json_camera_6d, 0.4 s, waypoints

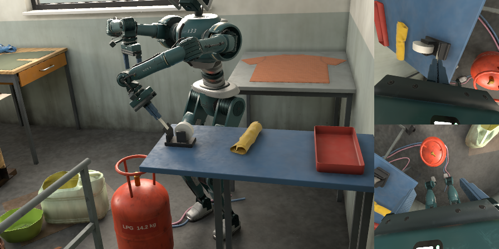R -255 -267 1898, 7 91 40, -61 -28 74, 110. L -126 -35 1703, 64 76 13, -71 52 47, 1. Base. Camera 769, -7 -91 -40
{"right": {"position": [-0.255, -0.267, 1.898], "rotation": [-0.792, 0.295, -0.534, -0.606, -0.282, 0.744], "gripper": 0.110}, "left": {"position": [-0.126, -0.035, 1.703], "rotation": [-0.292, 0.397, -0.870, -0.712, 0.517, 0.475], "gripper": 0.001}, "base": [0.000, 0.000, 0.000]}

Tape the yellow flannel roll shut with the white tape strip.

{"right": {"position": [-0.255, -0.267, 1.898], "rotation": [-0.793, 0.295, -0.534, -0.606, -0.282, 0.744], "gripper": 0.110}, "left": {"position": [-0.124, -0.064, 1.689], "rotation": [-0.292, 0.398, -0.870, -0.712, 0.517, 0.475], "gripper": 0.000}, "base": [0.000, 0.000, 0.001]}
